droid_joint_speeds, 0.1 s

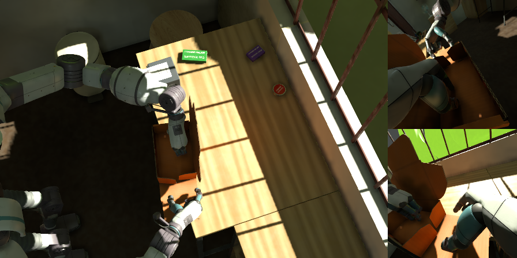R joints 53 59 -48 110 62 -24 57, 680 -164 816, 3 76 -64, 100 -3 1, 57, tips 21 5 154, 21 111 155, 9 55 92. L joints 73 30 -51 88 81 -76 -53, 717 46 794, 1 0 -100, 5 100 0, 12, tips 22 -36 153, 23 -82 155, 9 -54 93. Torso joints 443. Base. Camera 618 -657 2644, 9 38 -92, 95 -30 -3

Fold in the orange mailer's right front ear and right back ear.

[0.07, 0.33, -0.07, 0.03, 0.55, 0.18, -0.36, 0.51, 0.000, 0.000, 0.000, 0.000, 0.000, 0.000, 0.000, 0.000, 0.000, 0.00, 0.00, 0.00, 0.02, -0.01, 0.00, 0.01, 0.85, 0.000, 0.000, 0.000, 0.000, 0.000, 0.000, 0.000, 0.000, 0.000, 0.000, 0.000, 0.000, 0.00]
